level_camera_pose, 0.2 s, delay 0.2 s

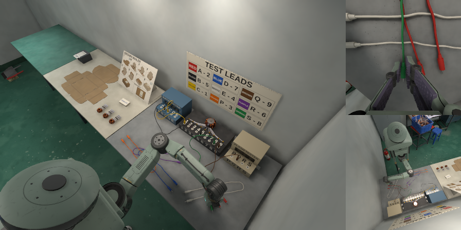R 158 1102 277, 0 100 0, 98 0 21, 10. Base. Camera 1122, -3 77 64, 100 4 0
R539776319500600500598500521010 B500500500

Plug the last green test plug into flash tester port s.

R540767319512599508598487513000
